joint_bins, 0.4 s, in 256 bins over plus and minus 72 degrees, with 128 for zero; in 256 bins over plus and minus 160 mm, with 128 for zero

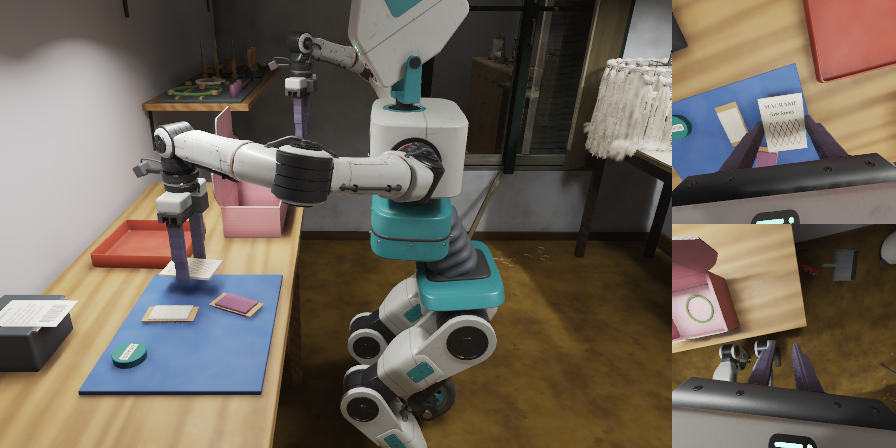R joints 141 62 -111 110 -60 105 -118, 363 -307 990, 0 0 -100, -25 -97 0, 30. L joints 113 53 -108 90 -76 90 -148, 496 323 862, 0 0 -100, -5 -100 0, 75. Torso joints 217. Base. Camera 119 1189 1351, 8 -91 -40, -100 -9 0

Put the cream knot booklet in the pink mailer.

128 128 128 128 128 128 128 60 139 125 132 149 138 133 158 144 127 128 128 128
